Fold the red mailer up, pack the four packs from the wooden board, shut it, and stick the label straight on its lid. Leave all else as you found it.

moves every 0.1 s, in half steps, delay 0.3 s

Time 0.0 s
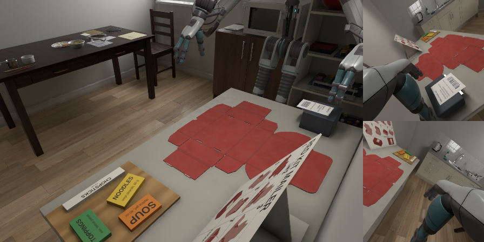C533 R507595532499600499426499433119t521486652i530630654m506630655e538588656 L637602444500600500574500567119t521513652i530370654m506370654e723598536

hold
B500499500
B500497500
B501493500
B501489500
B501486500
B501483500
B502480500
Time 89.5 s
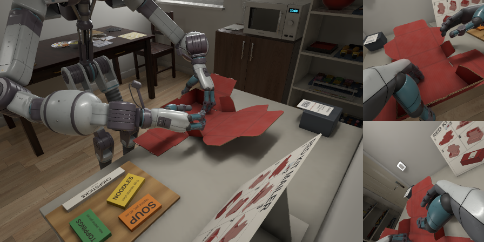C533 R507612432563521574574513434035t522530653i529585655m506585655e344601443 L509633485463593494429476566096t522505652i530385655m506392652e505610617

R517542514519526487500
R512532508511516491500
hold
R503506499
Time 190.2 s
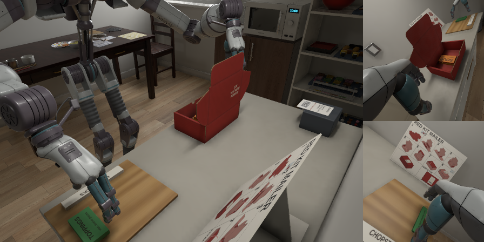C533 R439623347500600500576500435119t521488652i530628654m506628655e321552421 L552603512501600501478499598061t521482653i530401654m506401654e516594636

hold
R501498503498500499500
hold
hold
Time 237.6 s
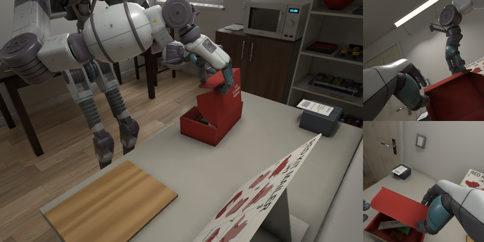C533 R521587437503595530583514446051t522523653i530593654m506594655e385560426 L531590482561547436461588527028t521466653i530418654m506418654e486622635

R475518517478500482500 L578518505520508536500
R475522517478500482500 L581524484522510537500
R478522516480500485500m500498500 L580524474522510537500
R478522516480500485500t499501500 L578526468520508536500
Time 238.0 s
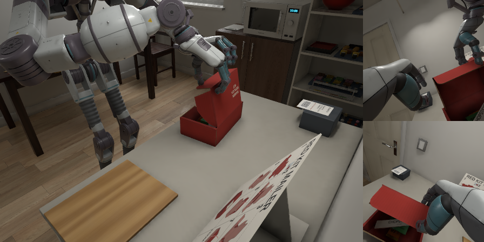C533 R519588440509598518584503446050t521523653i530594654m506594655e380561425 L543592492543568441443571541028t521466653i530418654m506418654e503604647

R480524517480500485500t499501501 L575528463520508536500
R479526514480502485500i501499501 L567532455520508536500
R481526513480502485500m501499500 L555532442520510536500e544458417
R483526513482502486500t499501500 L536536430520510536500e534468402
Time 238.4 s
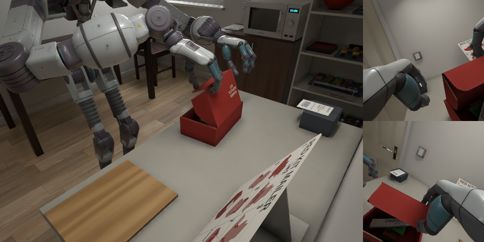C533 R514591443520598504583485446050t522523653i530594654m505593654e372566424 L559598488521584450431549553028t521466653i530418654m506418654e517590642

R483526513482502486500i500500499m501500500 L525534424518508535500
R481526513482502486500i499500499 L515536421519508533500
R484526511481502487500t499500500 L511538421520508534500
R489516507488500492500e484514505 L505532422520508534500
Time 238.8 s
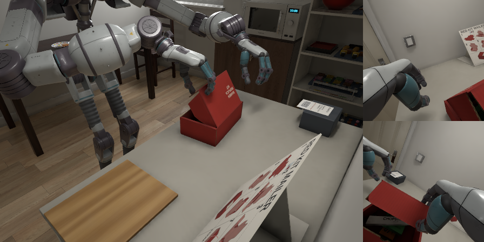C533 R511596445530595490580469449049t522523654i530593655m506593654e365572426 L569604478495592462426522563028t521466653i530418654m506418654e525582626

R497508503495500496500 L494534422519508531500
Rm499500500 L474532418513506523500
L456532414510502516500
L442528412
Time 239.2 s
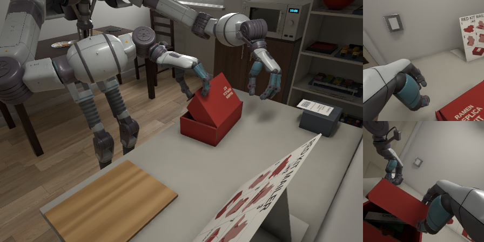C533 R508599447537590479577457452050t521523653i530593654m506593654e360577428 L570612462469592476428494569028t521466653i530418654m506418654e527578600

L436524412502500501500e475502427
L432526411e474504433
Rt499500499 L435526416e471504434
L441524430
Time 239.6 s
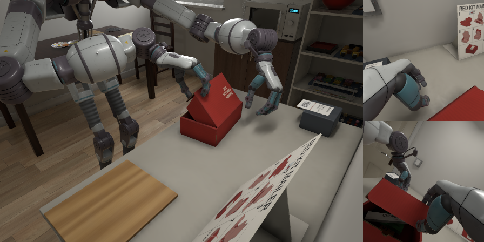C533 R508599447538590479576457452050t521523654i529593654m505593654e360577428 L562618445456588484432479570028t521466653i530418654m506418654e523577578

Rt500499499 L447520451
L452520478
L457518497
Rt500500501i501500501 L475510505
